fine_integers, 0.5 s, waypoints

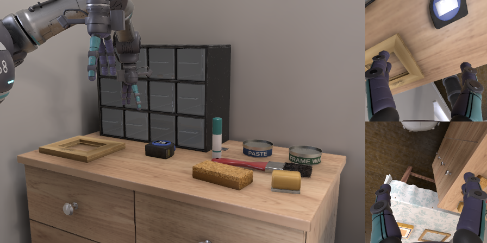R 272 47 280, 0 0 -100, 0 100 0, 83, tips 0 -50 96, 8 49 97, -8 49 97. L 229 478 154, 2 4 -100, 56 -83 -2, 83, tips 0 49 96, 8 -48 97, -8 -48 97. Camera 459 -580 331, -8 97 -21, 100 8 0
27194,4657,27958,-21,31409,0,8320,0,-4983,9610,760,4898,9687,-760,4898,9687,22903,47753,15382,-29747,-9127,-537,8320,0,4882,9615,760,-4800,9700,-760,-4800,9700

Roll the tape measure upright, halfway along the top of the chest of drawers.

27190,4659,27958,-21,31408,2,8320,0,-4982,9610,760,4898,9687,-760,4898,9687,30653,49758,6429,-26021,-16790,-1169,8320,0,4891,9611,760,-4767,9656,-760,-4767,9656
